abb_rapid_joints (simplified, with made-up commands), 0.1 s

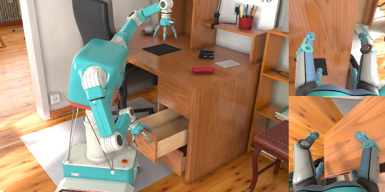R joints 30 27 -75 120 -3 -84 40, 301 -57 435, 44 19 -88, 57 70 43, 112, tips 0 -63 123, 62 0 123, 0 63 123, -62 0 123. L joints 117 103 -70 105 -61 115 -55, 382 432 947, 0 -1 -100, 0 -100 1, 126, tips 0 73 123, 73 0 123, 0 -73 123, -73 0 123. Torso joints 179. Camera 524 -1731 1548, -12 89 -44, 99 13 0
T_ROB_R: MoveAbsJ [30.3,27.1,-75.3,119.8,-3.1,-84.0,39.7], v10, fine, tool0;
T_ROB_R: g_MoveTo 112.4;
T_ROB_R: Set_thumb [0.0,-62.7,123.3];
T_ROB_R: Set_index [62.2,0.0,123.3];
T_ROB_R: Set_middle [0.0,63.1,123.0];
T_ROB_R: Set_ring [-62.2,0.0,123.3];
T_ROB_L: MoveAbsJ [117.4,102.5,-69.7,104.6,-61.3,115.0,-54.9], v10, fine, tool0;
T_ROB_L: g_MoveTo 126.1;
T_ROB_L: Set_thumb [0.0,72.7,123.1];
T_ROB_L: Set_index [72.8,0.0,123.1];
T_ROB_L: Set_middle [0.0,-72.8,123.1];
T_ROB_L: Set_ring [-72.8,0.0,123.1];
Set_torso [178.7];

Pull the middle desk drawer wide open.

T_ROB_R: MoveAbsJ [31.7,27.0,-74.6,122.9,-1.5,-87.5,39.4], v150, fine, tool0;
T_ROB_R: g_MoveTo 111.4;
T_ROB_R: Set_thumb [0.0,-62.8,123.3];
T_ROB_R: Set_index [62.8,0.0,123.5];
T_ROB_R: Set_middle [0.0,62.0,123.9];
T_ROB_R: Set_ring [-62.8,0.0,123.5];
